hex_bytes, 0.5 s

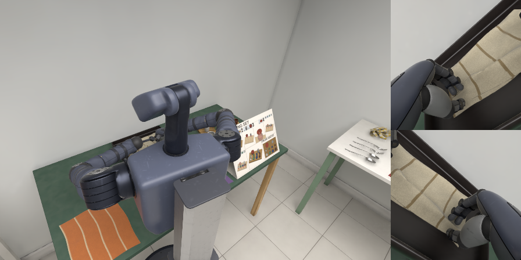R -170 937 1112, -11 99 11, -68 -16 72, 13, tips 15 33 124, 24 61 126, 7 60 126, -10 40 66, -22 39 59. L -320 937 1002, -9 99 13, 54 16 -83, 13, tips 15 -33 124, 24 -61 126, 6 -61 125, -10 -40 66, -21 -39 59. Base. Camera 1760, 4 59 80, 100 -7 0

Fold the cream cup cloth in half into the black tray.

80382D8178768027FF6707FF6A57EE8008FC7F38008FF7F98008008008008008008017DA8177A87FC7FF65480E9577EF7F57108008076F27FC800800800800800800800800800
